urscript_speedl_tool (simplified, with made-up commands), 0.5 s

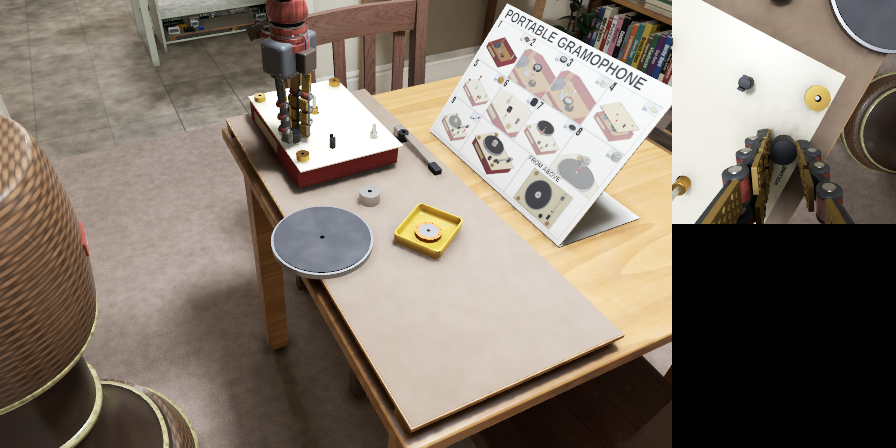R -79 541 904, -1 100 0, -60 0 -80, 24. Base. Camera 658, 0 65 76, 100 0 0

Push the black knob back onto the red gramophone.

speedl(in_tool([0.000, 0.001, 0.011, 0.00, 0.00, 0.00]), a=5)
rq_move(224)
set_base([0.000, 0.000, 0.000])
